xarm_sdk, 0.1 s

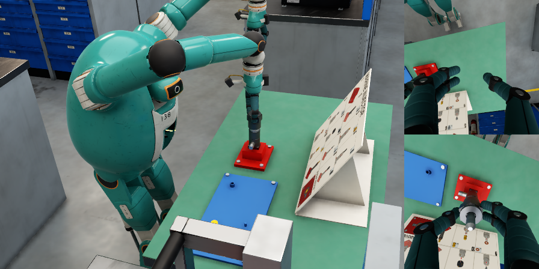R 452 -43 1067, 1 -1 -100, -34 94 -1, 35, tips 0 -27 145, 12 24 146, -12 25 146. L 393 232 1156, 0 -1 -100, 25 97 -1, 42, tips 0 30 146, 12 -29 147, -12 -30 147. Base. Camera 787 -1260 1849, -32 76 -56, 94 34 -7
right.set_servo_cartesian([451.6, -42.6, 1066.5, -179.2, 0.1, -160.0])
right.set_gripper_position(234)
right.move_thumb(0.0, -27.5, 144.9)
right.move_index(11.5, 24.0, 146.0)
right.move_middle(-11.5, 24.6, 145.8)
left.set_servo_cartesian([393.2, 231.9, 1155.9, -179.7, 0.1, 165.3])
left.set_gripper_position(284)
left.move_thumb(0.0, 30.0, 145.8)
left.move_index(11.5, -28.7, 146.6)
left.move_middle(-11.5, -29.8, 147.1)
base.move(0.0, 0.0, 0.0)

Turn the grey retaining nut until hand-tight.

right.set_servo_cartesian([451.8, -42.3, 1066.7, -179.0, 0.5, -169.9])
right.set_gripper_position(135)
right.move_thumb(0.0, -16.5, 141.4)
right.move_index(11.5, 15.5, 143.5)
right.move_middle(-11.5, 16.1, 143.3)
left.set_servo_cartesian([393.7, 232.2, 1155.5, -179.7, 0.1, 165.3])
left.move_thumb(0.0, 30.0, 145.9)
left.move_index(11.5, -28.5, 146.6)
left.move_middle(-11.5, -30.2, 147.0)
base.move(-0.1, -0.2, 0.0)
